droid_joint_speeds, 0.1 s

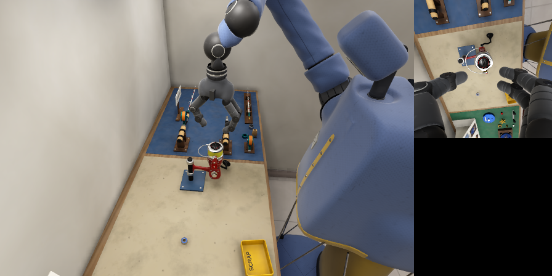R joints 138 21 -98 124 -70 41 19, 496 36 290, 0 0 -100, -100 2 0, 60, tips 0 -42 168, 15 40 169, -15 40 169. Torso joints 513. Camera 327 718 781, 22 -76 -61, -96 -28 0

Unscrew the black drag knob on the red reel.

[-0.18, 0.01, 0.10, 0.06, -0.09, -0.13, 1.53, 0.65, 0.000, 0.043, -0.050, 0.000, -0.048, -0.072, 0.000, -0.048, -0.072, -0.001]
